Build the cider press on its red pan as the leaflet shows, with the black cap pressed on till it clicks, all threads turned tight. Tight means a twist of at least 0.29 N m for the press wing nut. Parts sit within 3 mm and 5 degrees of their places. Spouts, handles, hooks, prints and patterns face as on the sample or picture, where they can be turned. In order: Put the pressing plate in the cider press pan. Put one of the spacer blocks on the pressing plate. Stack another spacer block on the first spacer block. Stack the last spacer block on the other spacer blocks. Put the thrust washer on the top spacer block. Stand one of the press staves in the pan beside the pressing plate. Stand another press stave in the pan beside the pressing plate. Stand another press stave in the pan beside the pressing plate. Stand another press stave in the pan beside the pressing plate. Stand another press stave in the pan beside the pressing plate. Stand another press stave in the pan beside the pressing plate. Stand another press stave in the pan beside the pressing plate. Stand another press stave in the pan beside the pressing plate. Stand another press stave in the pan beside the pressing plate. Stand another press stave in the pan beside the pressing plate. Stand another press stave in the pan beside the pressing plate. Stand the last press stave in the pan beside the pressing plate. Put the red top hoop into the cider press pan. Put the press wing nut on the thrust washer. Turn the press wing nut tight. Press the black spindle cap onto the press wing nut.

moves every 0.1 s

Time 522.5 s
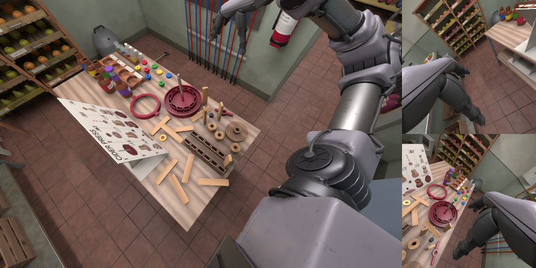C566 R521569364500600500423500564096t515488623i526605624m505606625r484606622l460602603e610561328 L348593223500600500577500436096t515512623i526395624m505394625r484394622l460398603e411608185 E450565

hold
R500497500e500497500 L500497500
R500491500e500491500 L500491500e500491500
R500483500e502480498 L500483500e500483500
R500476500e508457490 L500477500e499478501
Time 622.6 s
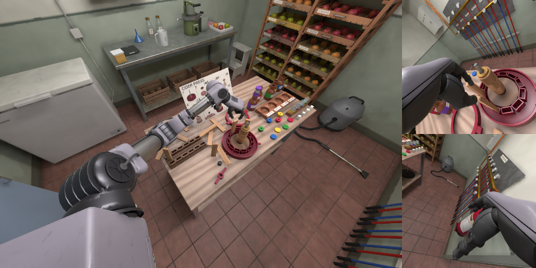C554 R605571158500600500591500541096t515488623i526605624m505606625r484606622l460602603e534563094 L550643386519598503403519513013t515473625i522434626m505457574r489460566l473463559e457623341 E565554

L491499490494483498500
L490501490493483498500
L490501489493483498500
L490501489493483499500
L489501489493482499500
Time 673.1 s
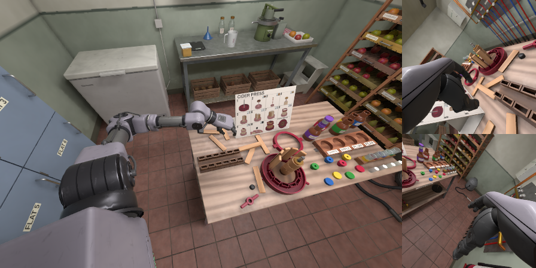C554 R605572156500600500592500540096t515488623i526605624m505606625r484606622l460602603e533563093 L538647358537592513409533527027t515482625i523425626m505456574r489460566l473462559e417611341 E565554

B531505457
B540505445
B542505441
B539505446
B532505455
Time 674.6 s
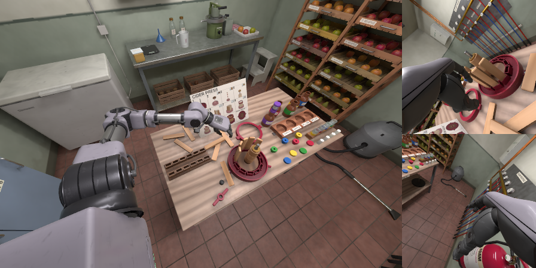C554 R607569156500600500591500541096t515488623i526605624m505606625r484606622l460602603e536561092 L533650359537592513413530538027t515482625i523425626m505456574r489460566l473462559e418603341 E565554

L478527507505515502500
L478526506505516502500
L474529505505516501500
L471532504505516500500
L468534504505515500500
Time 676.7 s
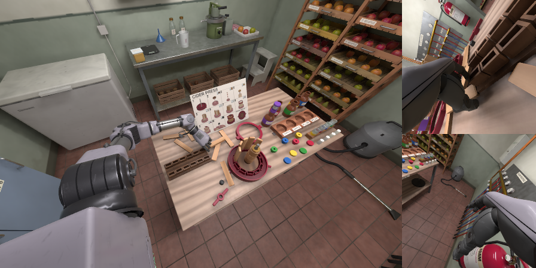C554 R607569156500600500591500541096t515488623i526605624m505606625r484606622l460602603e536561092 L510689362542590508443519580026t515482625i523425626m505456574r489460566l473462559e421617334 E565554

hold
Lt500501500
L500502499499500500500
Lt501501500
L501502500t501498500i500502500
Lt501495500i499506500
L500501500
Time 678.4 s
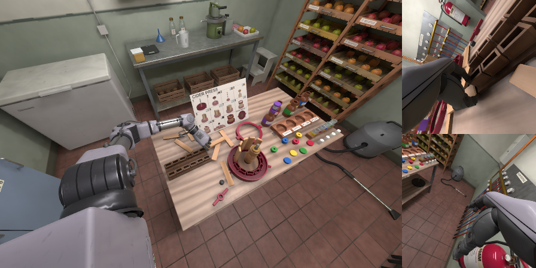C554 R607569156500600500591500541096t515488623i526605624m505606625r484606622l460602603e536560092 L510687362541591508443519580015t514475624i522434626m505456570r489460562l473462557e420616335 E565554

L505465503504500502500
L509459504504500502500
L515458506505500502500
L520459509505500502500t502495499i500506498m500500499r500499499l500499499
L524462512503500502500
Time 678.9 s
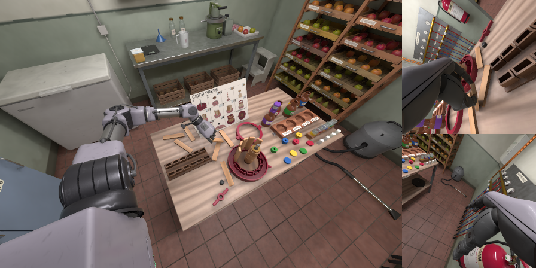C554 R607569156500600500591500541096t515488623i526605624m505606625r484606622l460602603e536561092 L516667365538591516442510581015t514475624i522434626m505456570r489460562l473462556e418600343 E565554

L527465513502500501500
L529468514
L529471515
L521477511
L511483506
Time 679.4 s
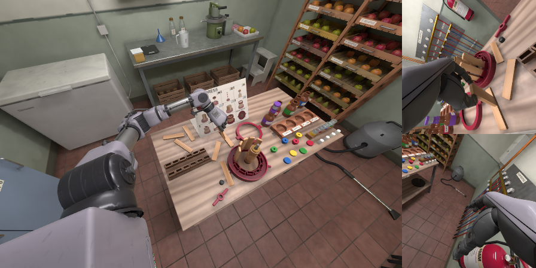C554 R607569156500600500591500541096t515488623i526605624m505606625r484606622l460602603e536560092 L530650372537591517442508581015t515475624i522435626m505456569r489459561l473461555e432610343 E565554

L504490503
hold
hold
hold
hold
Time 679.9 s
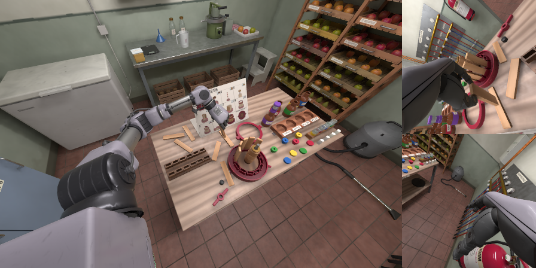C554 R607569156500600500591500541096t515488623i526605624m505606625r484606622l460602603e536560092 L531647373537591517442508581015t515475624i522435626m505456569r489459561l473461555e434609343 E565554

L501499488499497502500t500492499i499506499
L502499474497494504500t500488497i499511497m500500498r500500499l500500499
L503498460496491505500t501487497i499512496m500500497r500499497l500500498
L507497450495488507500i499513496m500500497
L511496448494487508500t503488497m500500497r500499497l500499498
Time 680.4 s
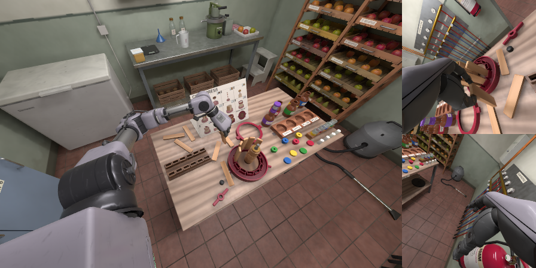C554 R607569156500600500591500541096t515488623i526605624m505606625r484606622l460602603e536560092 L532647357527595517432506573013t513474624i522435626m505456566r488458559l473461554e430611341 E565554

L515496448493487507500m500500497r500499498l500499498
L519495450493488506500
L523494451494490505500
L527493452494490504500m500499499r500500499l500499499
L529493456494491504500
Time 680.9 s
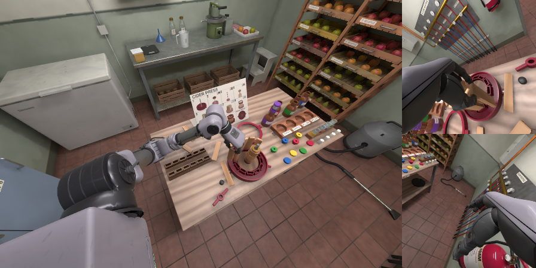C554 R607569156500600500591500541096t515488623i526605624m505606625r484606622l460602603e536560092 L543644330514599510417506555014t514474624i522435626m505456563r488457556l472460552e450637321 E565554

L529494460495493504500
L528495465497494504500
L524498474497494503500
L520501484497494503500
L515504501498496502500
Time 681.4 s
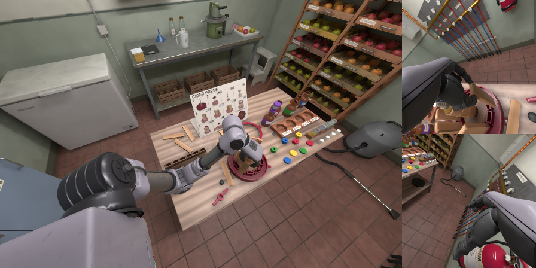C554 R607569156500600500591500541096t515488623i526605624m505606625r484606622l460602603e536560092 L556642313507600503410505544014t514474624i522435626m505455563r488457556l472460551e480646292 E565554

L513504513
L510504517
L509503514
L506502509
L504501505
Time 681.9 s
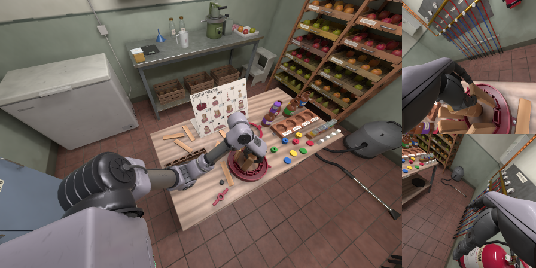C554 R607569156500600500591500541096t515488623i526605624m505606625r484606622l460602603e536561092 L562644320506600502410504543014t514474624i522435626m505455563r488457556l472460551e482643297 E565554

hold
L500500501
Lt504488497
hold
hold
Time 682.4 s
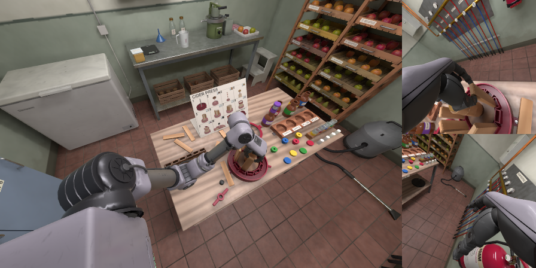C554 R607569156500600500591500541096t515488623i526605624m505606625r484606622l460602603e536561092 L562644320506600503410505543014t515474624i522435626m505455563r488457556l472460551e482643298 E565554

L500501500499499501500
L500501501498498501500
L500501501498497501500
L500501501498497501500
L500501501498498500500
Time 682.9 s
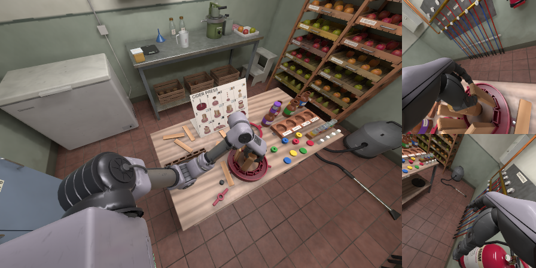C554 R607569156500600500591500541096t515488623i526605624m505606625r484606622l460602603e536561092 L562645320504600500408504539014t515475624i522435626m505455563r488457556l472460551e482643298 E565554

L500500501
hold
hold
hold
hold
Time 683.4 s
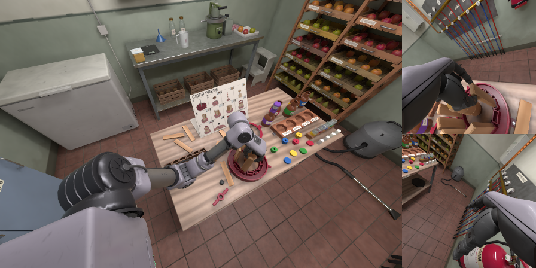C554 R607569156500600500591500541096t515488623i526605624m505606625r484606622l460602603e536561092 L562645321505600499408505539014t515475624i522435626m505455563r488457556l472460551e482643299 E565554

hold
L500500500500501500500
hold
L501501500500501500500t501487497
L501503499
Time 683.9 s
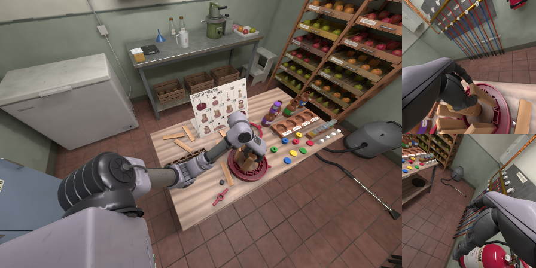C554 R607569156500600500591500541096t515488623i526605624m505606625r484606622l460602603e536561092 L562645321505600499408505540014t514474624i522435626m505455563r488457556l472460551e482643299 E565554

L500505499
L499506500501501500500
L500505500
L500505500500501500500
L500506500500502500500
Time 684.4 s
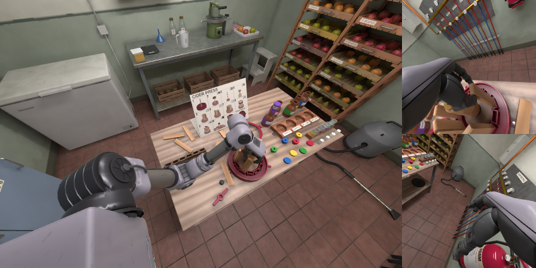C554 R607569156500600500591500541096t515488623i526605624m505606625r484606622l460602603e536561092 L562648321505600499409505541014t514474624i522435626m505455563r488457556l472460551e481643298 E565554

L500506500
L500506499
L499506499
L499505499t504488497
L499505499
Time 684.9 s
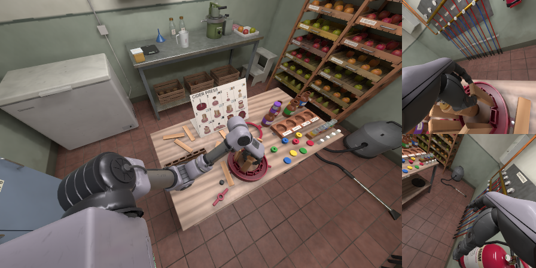C554 R607569156500600500591500541096t515488623i526605624m505606625r484606622l460602603e536561092 L562651320505600499410505542014t515474624i522435626m505455563r488457556l472460551e480644297 E565554

L499505499
L499504499
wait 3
Lt501492499i499508498
Lt500499500i500501500
Lt500501500i500499500
hold
Lt500501500i500499500
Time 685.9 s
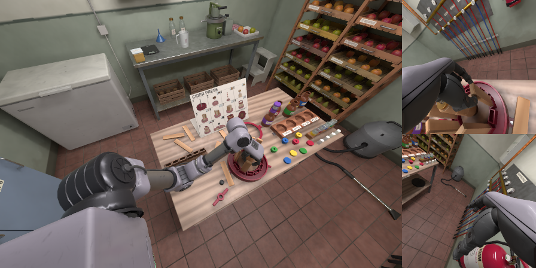C554 R607569156500600500591500541096t515488623i526605624m505606625r484606622l460602603e536561092 L561653320505600500410505542017t515476624i522433626m505455563r488457556l472460551e479645296 E565554

hold
Lt500504500i500496500
Lt501507500i501492500m500501505r500502504l500502503
Lm500500506r500501505l501502505
Lt500502500m500500506r500501505l501502506
Lm500500506r500501506l500501505
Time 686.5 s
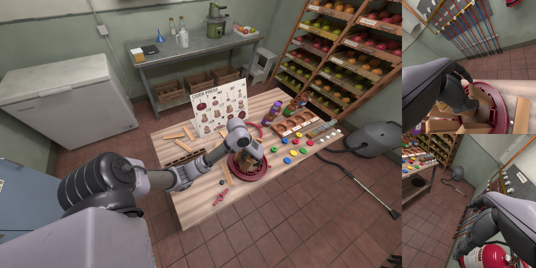C554 R607569156500600500591500541096t515488623i526605624m505606625r484606622l460602603e536561092 L561653320505600500410505542027t515483624i523425626m505456569r488459560l473462556e479645296 E565554

Lm500501505
Lr500501504l500500502
Lm500500502
L500496500
L500485500500499500500
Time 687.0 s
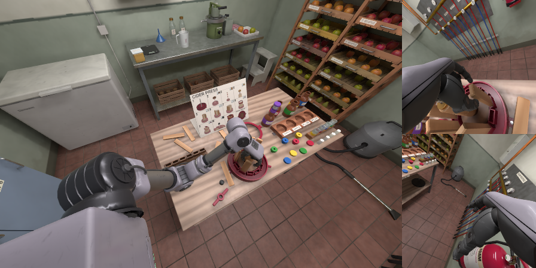C554 R607569156500600500591500541096t515488623i526605624m505606625r484606622l460602603e536561092 L561652320505600500410505542026t515482624i523425626m505456574r489460566l473462559e479645296 E565554

L497477505501496500500
L490474517502490500500
L482480529503486499500
L477492538503487499500
L474502543502489500500
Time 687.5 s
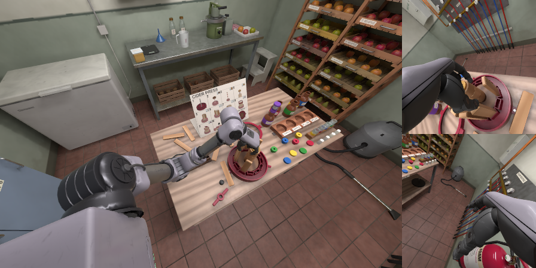C554 R607569156500600500591500541096t515488623i526605624m505606625r484606622l460602603e536561092 L555642331506600505403504526026t515482624i523425626m505456574r489460566l473462559e471642308 E565554

L474506544502490500500
L474509546502490499500
L476511544502490499500
L477512546503490500500
L480513546503489499500
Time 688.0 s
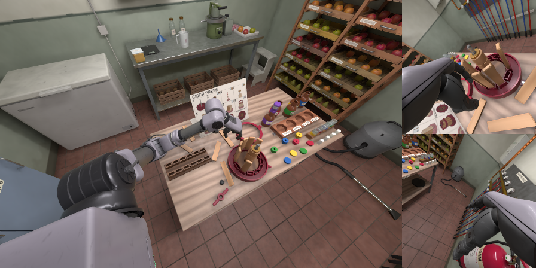C554 R607569156500600500591500541096t515488623i526605624m505606625r484606622l460602603e536561092 L541647356504599509400504508026t515482624i523425626m505456574r489460566l473462559e446632327 E565554

L483514547503488499500
L486516546503487500500
L491517543504486500500
L495519540504483500500
L500519535504482501500
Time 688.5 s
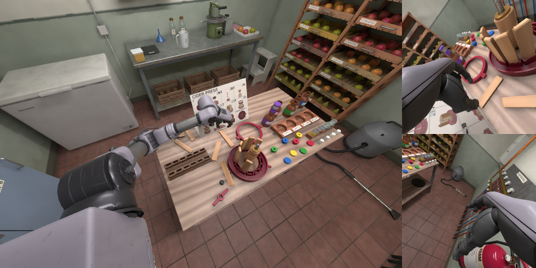C554 R607569156500600500591500541096t515488623i526605624m505606625r484606622l460602603e536561092 L535656380502599515402505481026t515482624i523425626m505456574r489460566l473462559e441628331 E565554

L505520532504482502500
L507525528505482502500
L508533521505483502500
L507541515504483502500
L506546509504484501500
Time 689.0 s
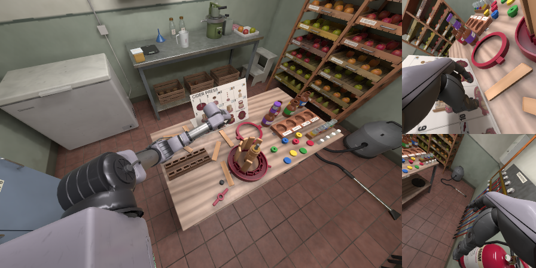C554 R607569156500600500591500541096t515488623i526605624m505606625r484606622l460602603e536560092 L537671395493598521413504451026t515482624i523425626m505456574r489460566l473462559e457636323 E565554

L504544504504487501500
L503533500503492501500
L502519499
L501509499501499500500
hold
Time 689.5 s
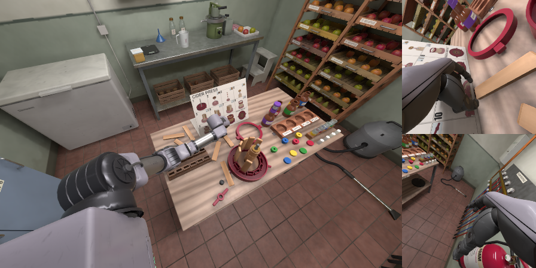C554 R607569156500600500591500541096t515488623i526605624m505606625r484606622l460602603e536560092 L537686396489597523420505440026t515482624i523425626m505456574r489460566l473462559e464639316 E565554

hold
hold
L500505499
L500510500
L500512500
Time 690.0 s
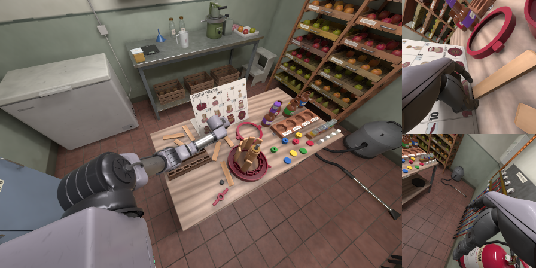C554 R607569156500600500591500541096t515488623i526605624m505606625r484606622l460602603e536561092 L538688396489597523420505440026t515482624i523425626m505456574r489460566l473462559e464640315 E565554

L501509500
L500505500
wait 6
Lt500501500
hold
hold
Lt500497500i500505500
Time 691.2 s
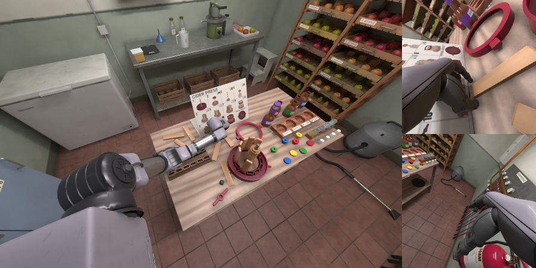C554 R607569156500600500591500541096t515488623i526605624m505606625r484606622l460602603e536561092 L538690396489597523420505440026t515482624i523425626m505456574r489460566l473462559e465640315 E565554

Lt500495500i499506500
Li499506500
L500501500t500495500i499507500
Lt500496500i499507500
Lt500495500i499507500
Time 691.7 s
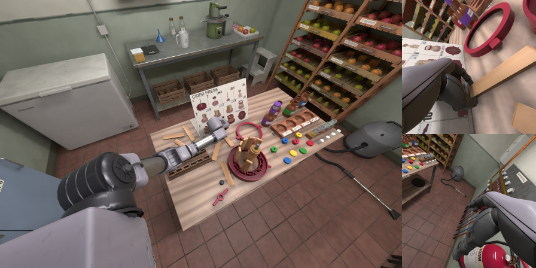C554 R607569156500600500591500541096t515488623i526605624m505606625r484606622l460602603e536561092 L538690396489597524420505440016t515477625i522435626m505456574r489460566l473462559e465640315 E565554

Lt501499500i500503499
Lt501496499i500506498m500500498r500500499l500500499
Lm500500497r500500497l500500498
Lt501494499i500507498m500500497l500500497
Lm500500497r500500497
hold
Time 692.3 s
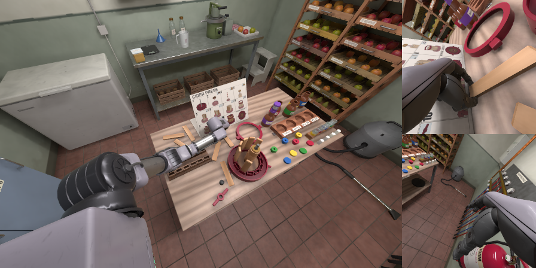C554 R607569156500600500591500541096t515488623i526605624m505606625r484606622l460602603e536561092 L538690396489597524420505440015t514476624i522436626m505456570r489460562l473462557e465640315 E565554

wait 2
Lm500500499r500499499l500499499
hold
L500494499
L501483497
L504471494
